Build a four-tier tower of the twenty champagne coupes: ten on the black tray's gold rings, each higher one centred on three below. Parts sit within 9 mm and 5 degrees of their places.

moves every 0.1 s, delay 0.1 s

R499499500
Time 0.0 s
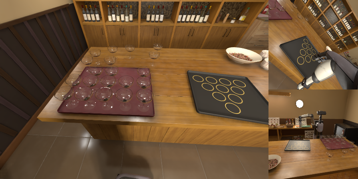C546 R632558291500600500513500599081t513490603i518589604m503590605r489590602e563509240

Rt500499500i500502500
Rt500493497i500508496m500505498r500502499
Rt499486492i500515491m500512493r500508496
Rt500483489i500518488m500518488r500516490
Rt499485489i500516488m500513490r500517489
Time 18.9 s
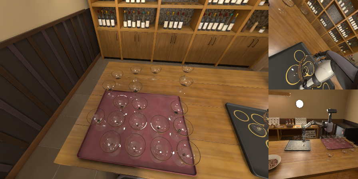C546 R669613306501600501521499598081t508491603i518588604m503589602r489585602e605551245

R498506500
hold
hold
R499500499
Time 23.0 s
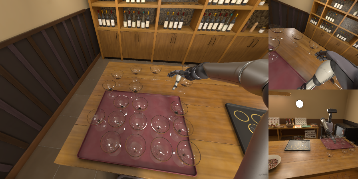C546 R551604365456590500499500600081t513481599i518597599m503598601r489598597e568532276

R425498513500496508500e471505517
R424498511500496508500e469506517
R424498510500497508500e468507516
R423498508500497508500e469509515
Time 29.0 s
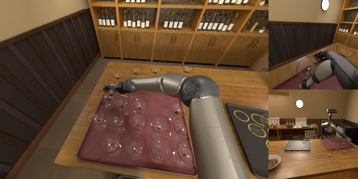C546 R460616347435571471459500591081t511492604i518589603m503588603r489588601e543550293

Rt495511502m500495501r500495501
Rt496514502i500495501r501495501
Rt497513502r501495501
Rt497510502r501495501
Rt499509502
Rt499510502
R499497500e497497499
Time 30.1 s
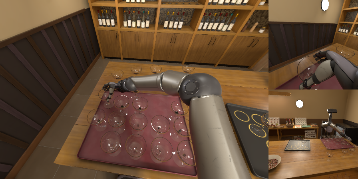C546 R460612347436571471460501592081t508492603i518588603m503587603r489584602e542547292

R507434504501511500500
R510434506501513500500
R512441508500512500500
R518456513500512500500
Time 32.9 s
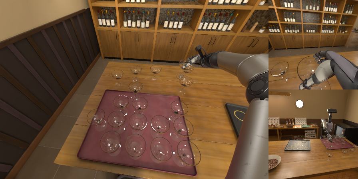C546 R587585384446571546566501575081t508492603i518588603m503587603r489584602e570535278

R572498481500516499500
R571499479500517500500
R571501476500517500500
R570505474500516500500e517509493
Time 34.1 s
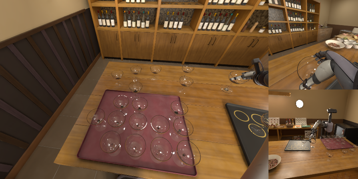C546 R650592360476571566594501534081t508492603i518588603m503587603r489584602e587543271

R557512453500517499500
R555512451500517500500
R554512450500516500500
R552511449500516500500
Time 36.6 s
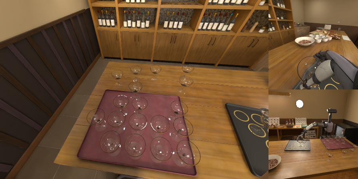C546 R689604325503571570600501495081t508492603i518588603m503587603r489584602e599555261

R496523497
R495524496
R494523495
R494519496
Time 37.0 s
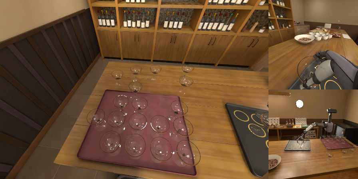C546 R688610324503571570600501495081t508492603i518588603m503587603r489584602e600556260

R495515496
R496509497
R497506498
hold
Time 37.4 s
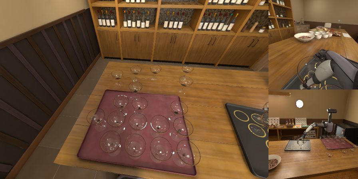C546 R687615323503572570600501495081t508492603i518588603m503587603r489584602e602558258

hold
hold
R499500499
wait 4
Re503502495
Re505503492
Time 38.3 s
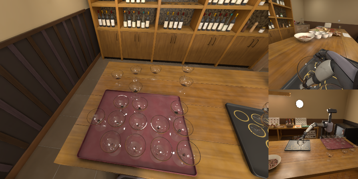C546 R687616323503571570600501495081t509492604i519588603m504587603r489584602e602558258

hold
Re505503491
hold
Re506504491
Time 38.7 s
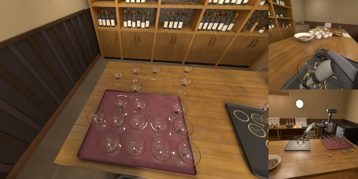C546 R687616323503572570600501495081t509492604i519588603m504587603r489584602e604558255

Rt499508502i500497501m500497501r501497500
Rt499503501i500499500m500499500r500499500
Rt500499500i500501500m500501500r500501500
R499498500t499499500i500502499m500502500r500502500
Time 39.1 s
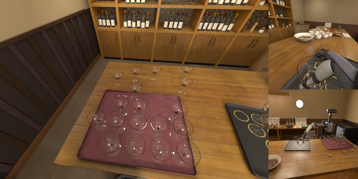C546 R687616323503572570600501495081t510491603i519589603m504588603r489584602e604559254

R500497500t499498499i500503498m500503500r500503500
R500496500t499497499i500504497m500504500r500504500
R500495500t500489494i499511494m500510496r500513496
R499489500t502491495m500508496
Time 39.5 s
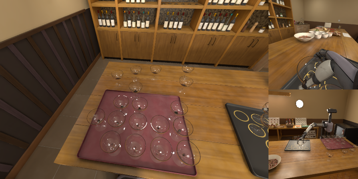C546 R687616323503572570600501495081t510488603i519592601m504591603r489587602e604559254

R499481500t502494497i499506498m500505498r501508496
R496473501i500500501e497485497
R492468503t501501500i500497503
R481468508499495500500t501501500i500496503
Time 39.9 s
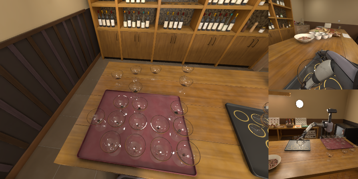C546 R687610324503572570600501495081t512480599i518600597m504598601r490598598e603555253

R469473514497490500500
R453480520495484500500
R441487525494480499500
R433492527493477499500
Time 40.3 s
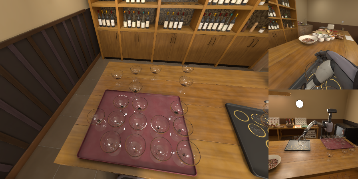C546 R680603327497573568600501503081t512481599i518597600m504598601r490598597e601548252

R429496527493475499500
R427498525493475498500
R426499524494475498500
R425499522494475497500
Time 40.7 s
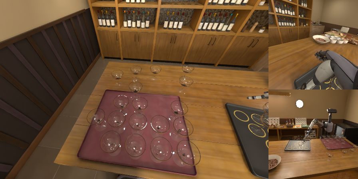C546 R656602336481579559595500531081t512481599i518597600m504598601r490598597e597538250

R424499520494475497500
R424499518494475497500
R424499516494475497500
R423499514494475496500
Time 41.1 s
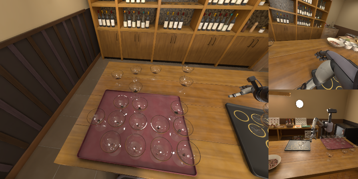C546 R635602342471583548585500552081t512481599i518597600m504598601r490598597e594534249

R423500513495475496500
R422500511495475495500
R422499509496474495500
R422499507496475495500
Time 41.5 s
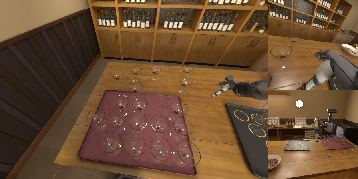C546 R611602346463587534569500573081t512481599i518597600m504598601r490598597e591530250

R421499505496475494500
R421500502496475494500
R421500501497475494500
R421500499497475494500
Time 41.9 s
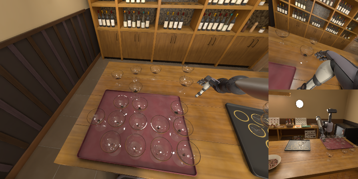C546 R583602347462591518543500590081t512481599i518597600m504598601r490598597e584526254

R421500497498475494500e485494511
R421500495498475493500e483494512
R421500493499475493500
R421500491500475493500
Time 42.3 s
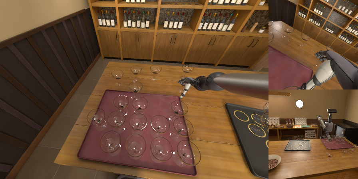C546 R562603347465593507521500598081t512481599i518597600m504598601r490598597e580524257

R421500489500475493500
R421500487500475493500
R421500485500475493500
R422500483501475494500
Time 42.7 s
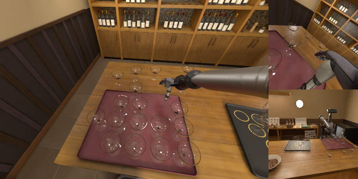C546 R535603343473596497491500600081t512481599i518597600m504598601r490598597e570520262

R422500481502475494500
R423501479502476494500
R423501477503476494500
R424500475503475494500
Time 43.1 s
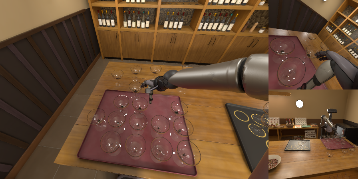C546 R514603338480598493468500595081t512481599i518597600m504598601r490598597e562519266

R424500474503475494500
R426500472504475494500
R426501470504475495500
R427501467505475495500
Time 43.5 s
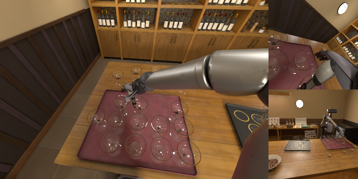C546 R491603330489599492444500583081t512481599i518597600m504598601r490598597e550518269

R428502466505475496500
R431504465505476496500
R434508465505477496500
R445510470504481497500
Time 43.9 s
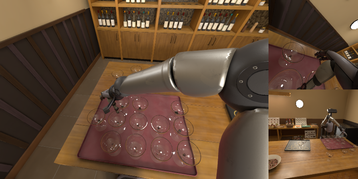C546 R466604319497600496422500562081t512481599i518597600m504598601r490598597e535520271

R458510476504485498500
R474507484502490499500
hold
hold
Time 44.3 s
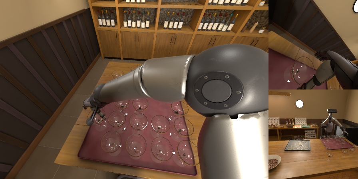C546 R454607312500600500413500549081t512481599i518597600m504598601r490598597e528521271

hold
R500500500
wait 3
R501500500
R502501501
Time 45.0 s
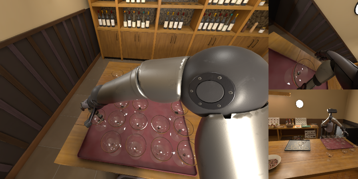C546 R453608311500600500412500548081t512481599i518597600m504598601r490598597e527522272

hold
hold
hold
hold
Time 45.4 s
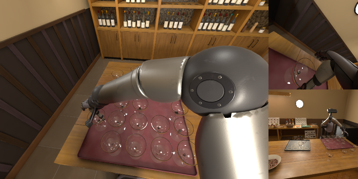C546 R453608312500600500412500548081t512481599i518597600m504598601r490598597e528522272

R500502499
R500506499
R500514499
R499520499
R499521499
